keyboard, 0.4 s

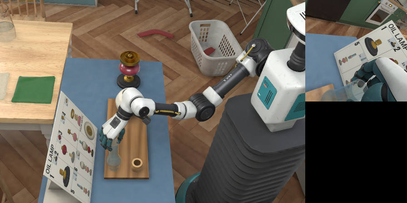R -50 1167 833, 0 100 0, -71 0 -70, 32, tips 15 26 124, 22 72 126, 4 73 125, -12 66 122, -28 68 109. Base. Camera 2121, 7 73 68, 100 -9 0

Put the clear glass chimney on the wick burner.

> r19 x15 thumb 0 -1 0
